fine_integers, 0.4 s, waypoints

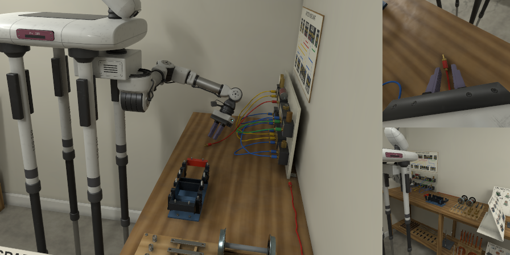R 536 269 46, -39 -41 -82, -73 68 1, 25. Base. Camera 668 -1312 717, -14 92 -37, 99 16 4
53620,26908,4556,10321,-23533,3134,2542,0,0,0

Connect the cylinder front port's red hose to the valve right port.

52420,24986,1364,10538,-23440,3215,2542,15,6,-2
